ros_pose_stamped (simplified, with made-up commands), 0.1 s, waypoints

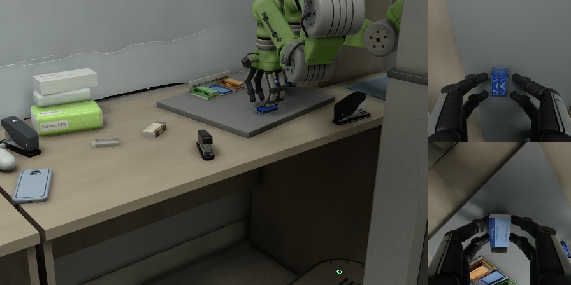R 425 -180 57, 4 4 -100, -77 64 0, 32, tips 18 -22 146, 18 25 146, -18 23 146, -18 -24 146. L 364 7 54, 0 0 -100, 99 -14 0, 41, tips 18 29 146, 18 -28 147, -18 -28 147, -18 28 147. Base. Camera -645 1334 625, 62 -68 -39, -74 -67 1
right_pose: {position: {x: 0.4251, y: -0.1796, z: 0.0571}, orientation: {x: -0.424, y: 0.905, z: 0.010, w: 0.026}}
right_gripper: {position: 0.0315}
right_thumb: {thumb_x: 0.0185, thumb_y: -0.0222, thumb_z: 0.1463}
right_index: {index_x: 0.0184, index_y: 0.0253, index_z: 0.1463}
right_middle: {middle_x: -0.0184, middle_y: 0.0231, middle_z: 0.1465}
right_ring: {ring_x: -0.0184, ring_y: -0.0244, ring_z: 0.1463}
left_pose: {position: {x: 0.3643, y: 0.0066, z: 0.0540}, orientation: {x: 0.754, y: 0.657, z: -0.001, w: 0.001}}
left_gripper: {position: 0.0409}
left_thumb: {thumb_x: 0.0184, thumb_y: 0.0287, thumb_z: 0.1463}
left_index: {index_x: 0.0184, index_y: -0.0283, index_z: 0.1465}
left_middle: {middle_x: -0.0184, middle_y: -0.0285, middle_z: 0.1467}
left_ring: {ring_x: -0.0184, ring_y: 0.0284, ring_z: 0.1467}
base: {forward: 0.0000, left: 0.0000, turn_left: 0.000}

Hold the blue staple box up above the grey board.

right_pose: {position: {x: 0.4466, y: -0.1410, z: 0.0851}, orientation: {x: -0.666, y: 0.746, z: 0.006, w: 0.003}}
right_gripper: {position: 0.0165}
right_thumb: {thumb_x: 0.0185, thumb_y: -0.0133, thumb_z: 0.1436}
right_index: {index_x: 0.0184, index_y: 0.0125, index_z: 0.1429}
right_middle: {middle_x: -0.0184, middle_y: 0.0093, middle_z: 0.1427}
right_ring: {ring_x: -0.0184, ring_y: -0.0115, ring_z: 0.1425}
left_pose: {position: {x: 0.3648, y: 0.0065, z: 0.0539}, orientation: {x: 0.752, y: 0.659, z: -0.001, w: 0.001}}
left_gripper: {position: 0.0411}
left_thumb: {thumb_x: 0.0184, thumb_y: 0.0277, thumb_z: 0.1470}
left_index: {index_x: 0.0184, index_y: -0.0286, index_z: 0.1466}
left_middle: {middle_x: -0.0184, middle_y: -0.0277, middle_z: 0.1471}
left_ring: {ring_x: -0.0184, ring_y: 0.0289, ring_z: 0.1468}
base: {forward: 0.0003, left: 0.0001, turn_left: 0.000}
